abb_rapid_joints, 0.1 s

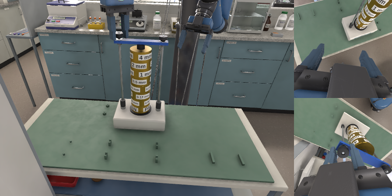R joints -21 60 49 0 -108 136, 684 15 371, 0 0 -100, -91 42 0, 37. L joints -2 -13 140 0 -92 0, 440 200 292, 57 -3 -82, -5 -100 0, 94. Torso joints 832. Base. Camera 1199 414 547, -73 -40 -56, -50 87 2
T_ROB_R: MoveAbsJ [-20.9,60.1,48.6,-0.1,-108.4,135.6], vmax, fine, tool0;
T_ROB_R: g_MoveTo 36.8;
T_ROB_L: MoveAbsJ [-2.2,-12.8,139.7,0.4,-91.9,-0.3], vmax, fine, tool0;
T_ROB_L: g_MoveTo 94.0;
Set_torso [832.0];
Set_base [0.0,0.0,0.0];

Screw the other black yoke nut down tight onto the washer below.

T_ROB_R: MoveAbsJ [-20.9,60.2,48.3,-0.4,-108.4,105.6], vmax, fine, tool0;
Set_base [-0.1,0.0,0.0];
